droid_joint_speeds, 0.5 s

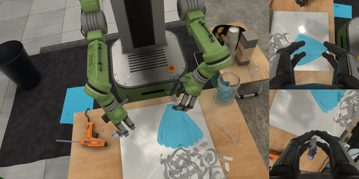R joints 0 3 29 59 41 -95 -6, 563 -147 126, 20 21 -96, 81 52 28, 0, tips 18 -3 148, 18 9 148, -18 13 147, -18 -13 146. L joints 2 8 11 78 73 -120 44, 500 75 171, 0 -53 -85, -100 0 0, 50, tips 18 33 147, 18 -33 147, -18 -33 147, -18 33 147. Torso joints 404. Camera 985 -40 949, -60 -5 -80, 12 98 -15

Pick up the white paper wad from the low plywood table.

[-0.08, -0.03, -0.04, 0.12, 0.26, -0.20, -1.53, 1.00, 0.000, 0.000, 0.000, 0.000, 0.000, 0.000, 0.000, 0.000, 0.000, 0.000, 0.000, 0.000, 0.00, 0.00, 0.00, 0.00, 0.00, 0.00, 0.00, 0.60, 0.000, 0.000, 0.000, 0.000, 0.000, 0.000, 0.000, 0.000, 0.000, 0.000, 0.000, 0.000, 0.000]
